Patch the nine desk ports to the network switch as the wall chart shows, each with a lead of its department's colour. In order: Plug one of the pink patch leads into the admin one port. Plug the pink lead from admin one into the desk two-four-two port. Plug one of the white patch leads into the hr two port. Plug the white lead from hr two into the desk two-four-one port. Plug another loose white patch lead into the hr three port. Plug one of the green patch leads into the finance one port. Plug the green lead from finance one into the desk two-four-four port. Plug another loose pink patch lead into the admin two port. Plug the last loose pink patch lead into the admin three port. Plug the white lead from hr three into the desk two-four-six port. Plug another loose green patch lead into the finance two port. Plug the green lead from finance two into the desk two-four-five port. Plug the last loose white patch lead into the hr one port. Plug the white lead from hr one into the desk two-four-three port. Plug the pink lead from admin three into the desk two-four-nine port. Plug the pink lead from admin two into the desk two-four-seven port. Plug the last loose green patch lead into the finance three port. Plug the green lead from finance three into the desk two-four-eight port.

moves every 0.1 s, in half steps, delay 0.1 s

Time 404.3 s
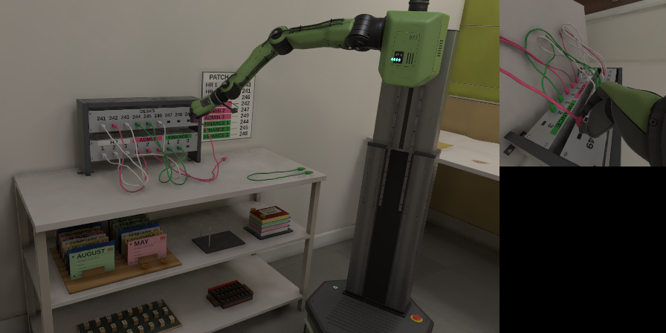C517 R452595712463566565418510443001t508536624i517558626m506545563r489543556e539505701

R496500508500498500500
R492500514498498502500
R488504518498498502500
R488506518498496502500
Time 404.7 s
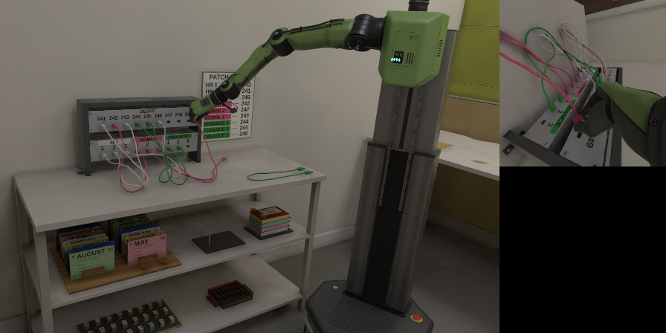C517 R451595714462566565419510443003t518534625i516558626m506545563r489543556e540507702

R490508516498496502500t502539480i508464480
R494506510498496502500
R498504504t498539480
hold
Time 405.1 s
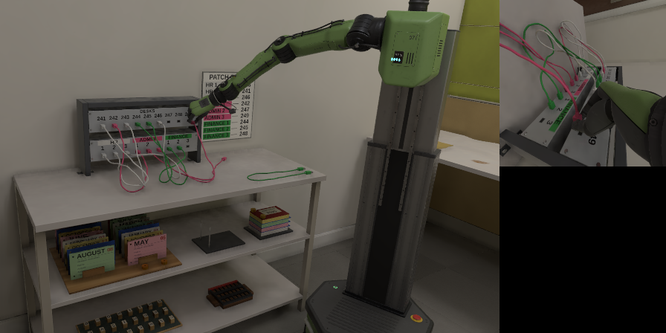C517 R449596717460567563420508441002t522535625i516558626m506545563r489543556e543514703

hold
R500498500
Rt498538481i508463479
hold
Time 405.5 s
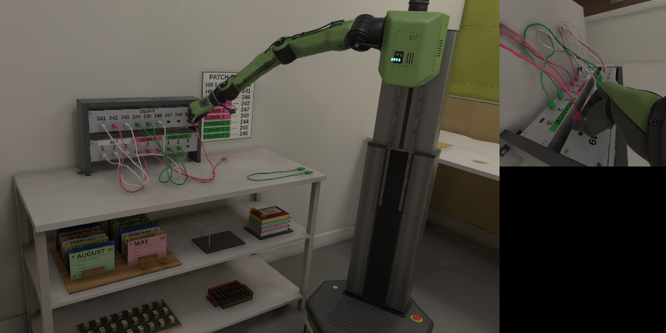C517 R449596717459567563420508440002t521535625i516558626m506545563r489543556e543514704

hold
hold
Rt498538481
R500500502504490496500
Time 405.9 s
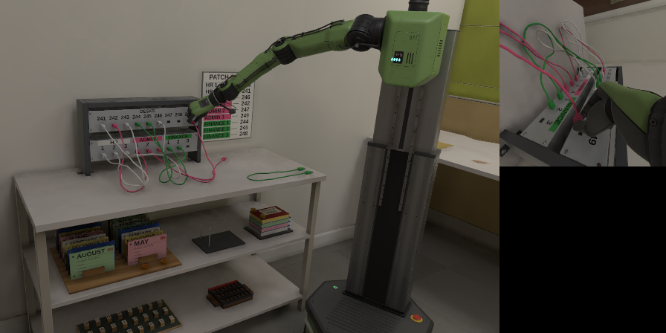C517 R449596717459567563420508440002t519535625i516558626m506545563r489543556e543515704

R502500508512470488500
R502500510512466488500
R498498508508480494500
R496500506502494500500t510537482i508462478
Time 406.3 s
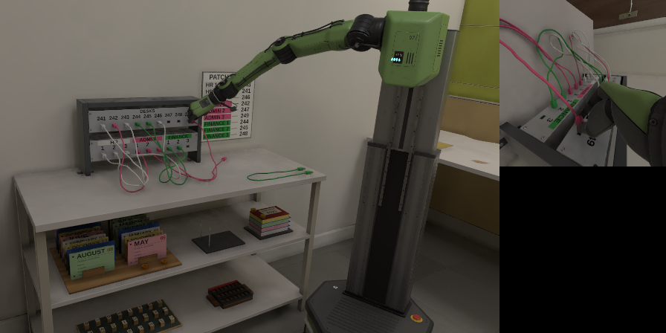C517 R449597719454566560431516429001t509535624i516558626m506545563r489543556e543514704

R496500506500498502500
R496500508500498504500t518536483i507464479
R496500508
R496500510502500504500t520536482
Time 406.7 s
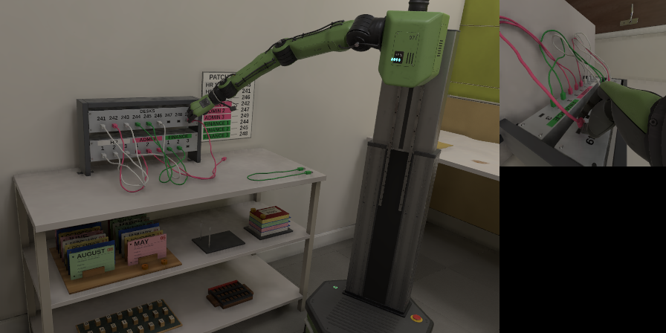C517 R448597720451565559434516427000t503537623i517556626m506545563r489543556e544517704

R494500512
R494498514
Rt520537482
R494500514
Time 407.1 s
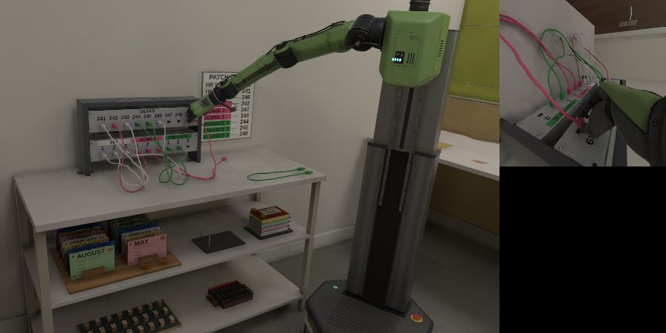C517 R447597720449564558434515426000t504537623i517557626m506545563r489543556e545519703

R496500514502502502500t521537481
hold
Rt522538481
hold
